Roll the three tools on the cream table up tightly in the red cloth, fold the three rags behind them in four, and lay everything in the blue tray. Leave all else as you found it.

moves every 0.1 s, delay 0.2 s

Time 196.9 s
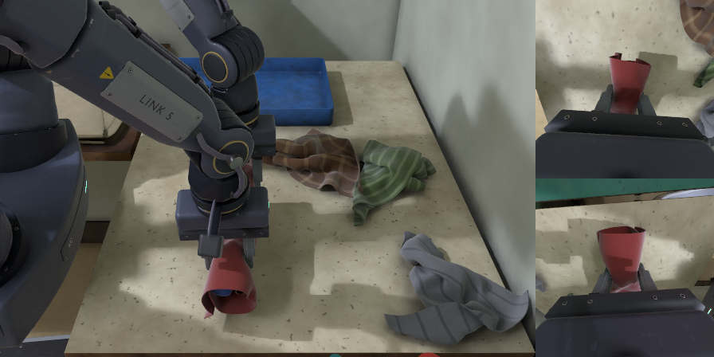C536 R488638384504598518400504498042e447522339 L491638422504600501600496505039e442523451

R516511497500500495500 L508515502501498498500
R518510498499500495500 L509513503501498498500
R519508499499500495500 L511512504500498497500
R519507499499500495500 L511512504
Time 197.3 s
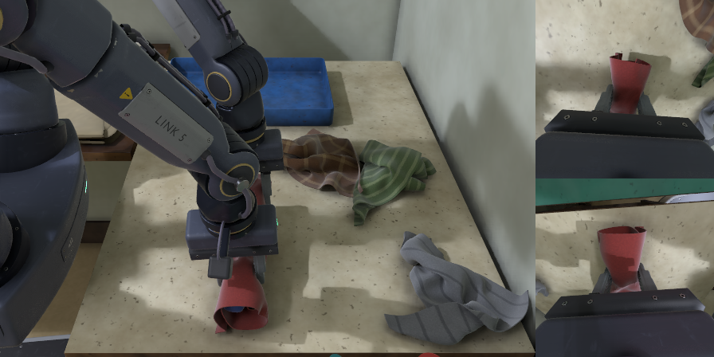C536 R493644383508598518400508498042e452525341 L496643421508600501599492506039e446526448

R518506499 L509511504500499498500
R517505499499499496500 L508510504
R513502499499499497504 L505507504
R510500499500500497500 L502505503501498500500
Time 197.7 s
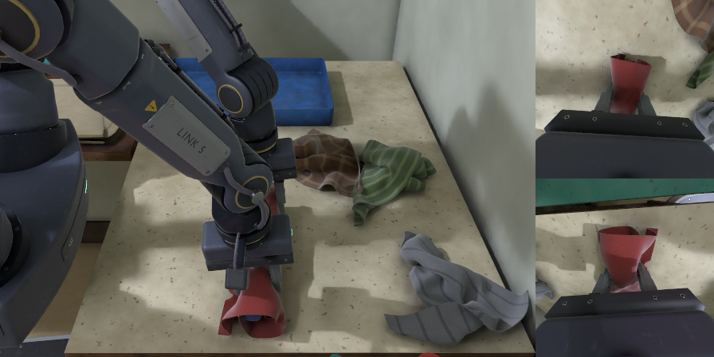C536 R498648383511598517401512497042e456528342 L501647421512599500599488505039e449530447

R507498499
hold
hold
hold
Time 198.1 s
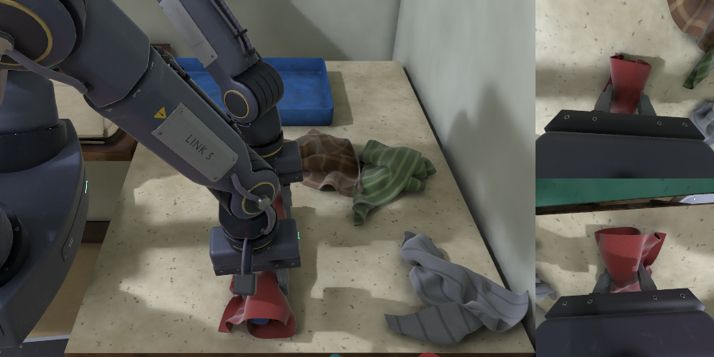C536 R500649383512598518401513498042e457528342 L503648421513599501599487506039e450531446

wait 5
R505498499 L495503504
R505499499499500498500 L494504504
R506499499
R506500499 L494504503500499501500
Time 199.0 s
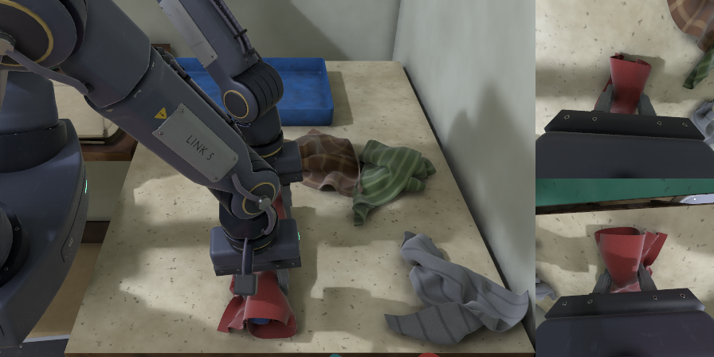C536 R500649383512598518401513497042e457529342 L503648421513599501599487506039e450531446

hold
R506500499
R505498500500500498504
hold
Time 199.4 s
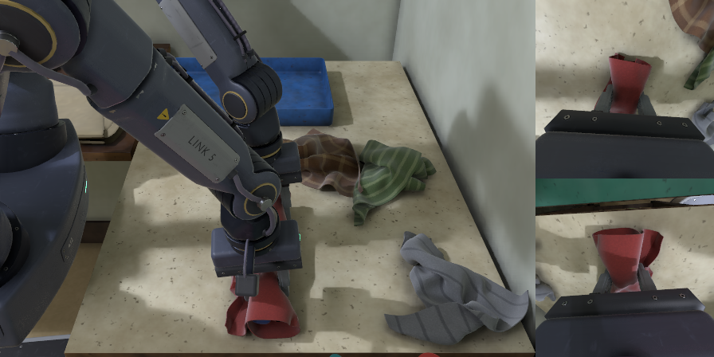C536 R500650382512598517401513497041e458529342 L503648421513599500599487506039e450531446

hold
hold
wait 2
R499499501500501500500 L499499501500500500500
hold
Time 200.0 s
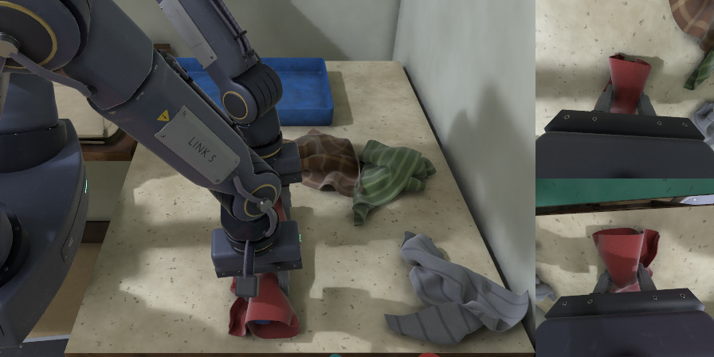C536 R500650382512598518401513497040e458529342 L503648421513599500599487506039e450531446

hold
hold
R499499501500501500500 L499499501500500500500
hold
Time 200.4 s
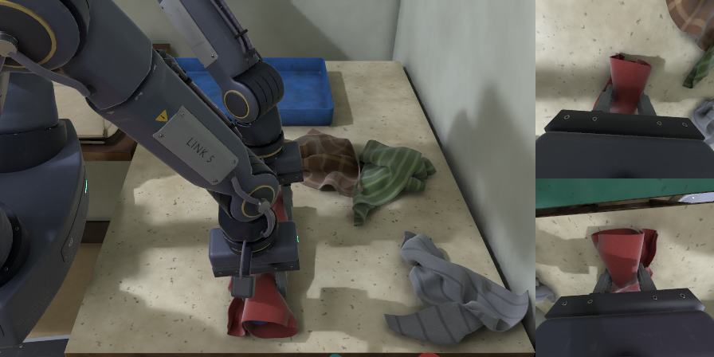C536 R499650382511598518401512499041e458529342 L503648421513599501599487504039e450531447

hold
hold
hold
R502499500499498499514 L498501501499498500514
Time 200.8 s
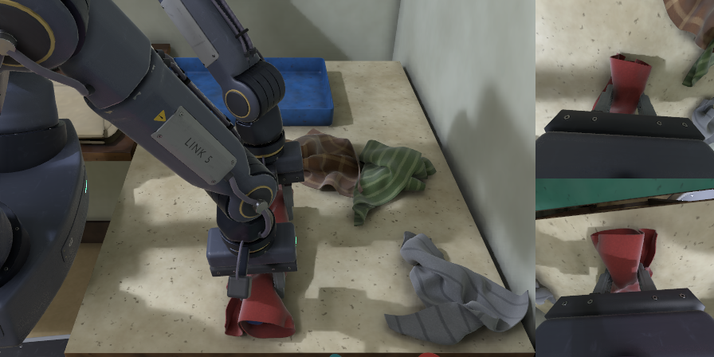C536 R499650382511598518401511501041e458529342 L503647421513599501599487503039e450531447

R502499500499498499508 L498501501499498500510
hold
L497500502
R502499501500499499500 L497500502500499500500
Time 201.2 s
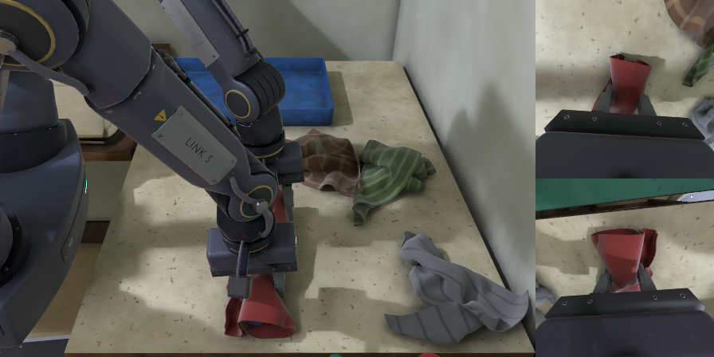C536 R499650382511598518401511501055e458529342 L504648421513599500599487503053e450531447

hold
hold
R503498501
hold
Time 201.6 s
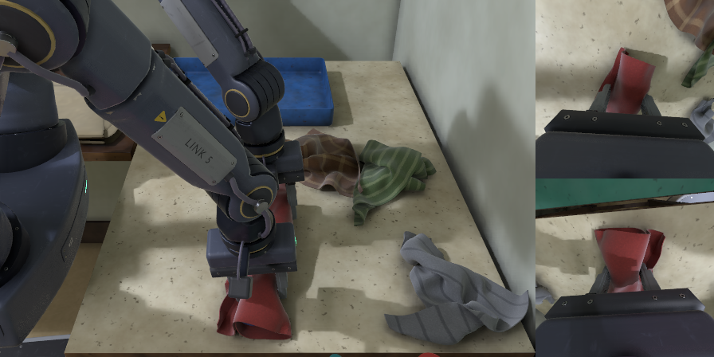C536 R499650382510598518401511500049e458529342 L504647421514599500599486505050e450531447

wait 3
R509498501497499497500 L493506502500500501500
R514498501494498495500 L490510503501500502500
R514498502493499495500 L491511503
R511499502493500496500 L493509501500502502500
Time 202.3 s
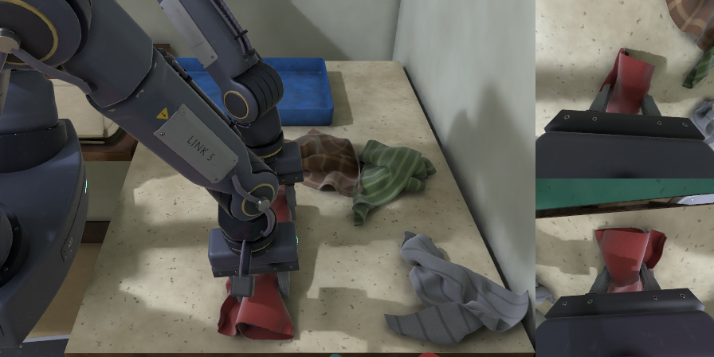C536 R501650382513598513401513497050e458528345 L503650422513599501599487505050e450531446

R510499503493501496500 L493509501500503502500
R509499503494501497500 L493508500500503502500
R508498503497501497500
L494505499500502502500
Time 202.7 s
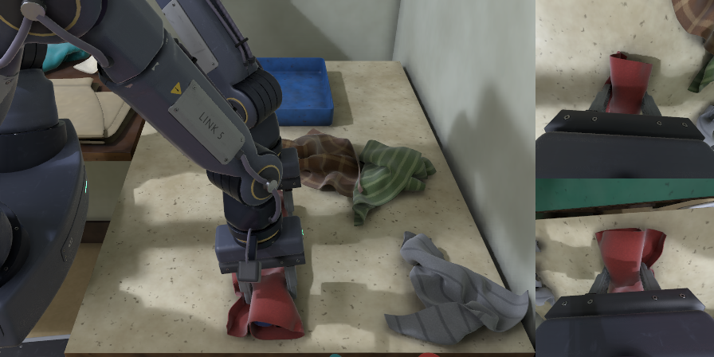C536 R502651382514599504401514497050e459527353 L502652422513599501599487503051e451533446

hold
hold
hold
L493503499
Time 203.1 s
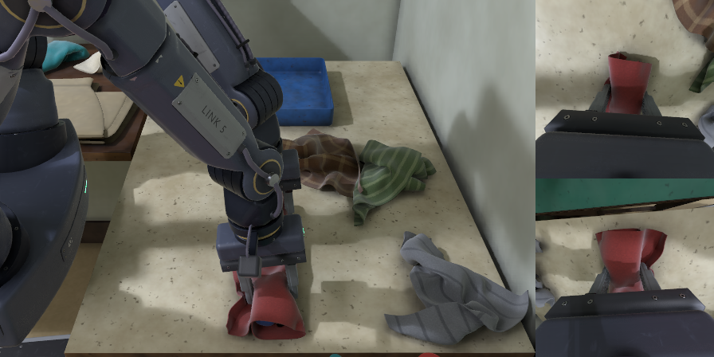C536 R502651382514599503401515498050e459527354 L502652422512599500599488502051e452533447

R506498504
hold
L493504499
R506498503
hold
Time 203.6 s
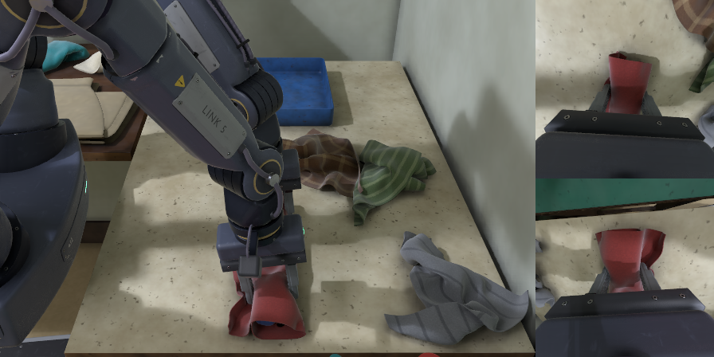C536 R503651382515599503401515498050e459527354 L502652422512599500599488503051e452533447

hold
R506498504500500497540 L493504500500501501540
R504498504500500497540 L491503500500501501540
R500498503501500498540 L487503499501501502540
R497498502501500498530 L485503499501501502540
R495498501 L485502500500501501540
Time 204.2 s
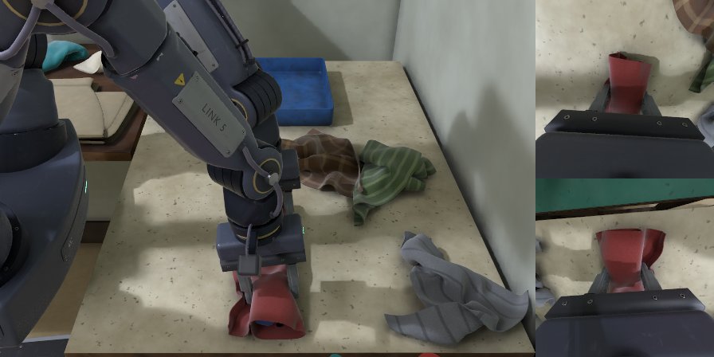C536 R502651382515599503401515498071e459527355 L502652422513599500599487503050e451532446

R493498501 L485502502500501501500
R493498501 L486502502
R494499501 L489502502
R498500501
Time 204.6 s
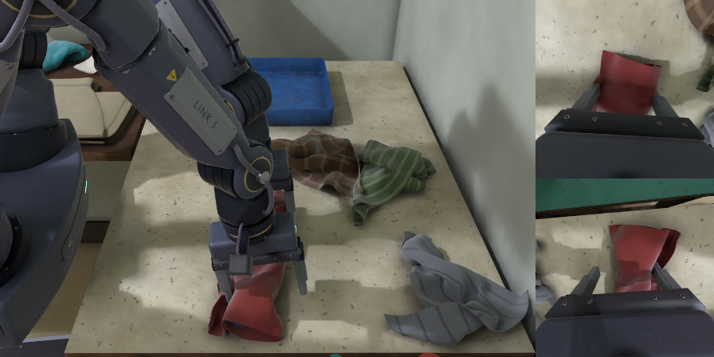C536 R500650382516599504401516498092e457525356 L497651422511599500599489502090e449530446

R501501501 L497502501
hold
hold
L497503501
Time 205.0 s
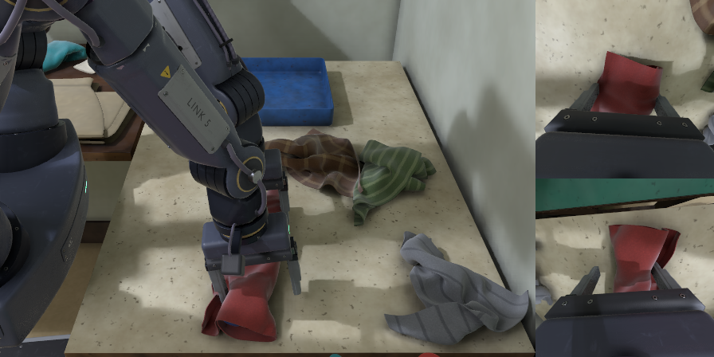C536 R498650382516599504401516498092e457525356 L495651422511599500599489502092e449530446

R501499501500500499518 L497503501500500500518
L498502501
hold
R502498501 L499501501
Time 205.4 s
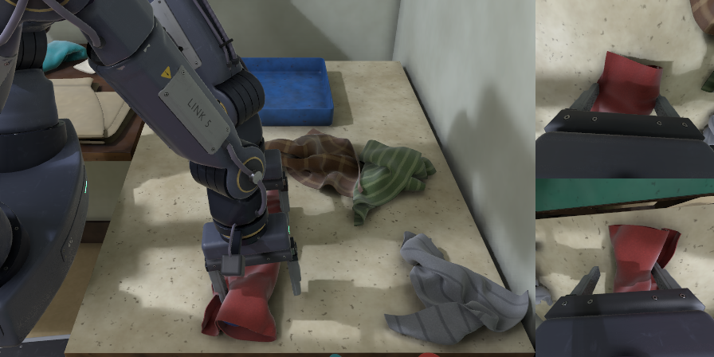C536 R498650382516599504401516498092e457525356 L495651422512599500599488502094e449530446

R500497501 L501501501
R500494501 L502498501
R499492501 L502493500
R499487501 L502486500
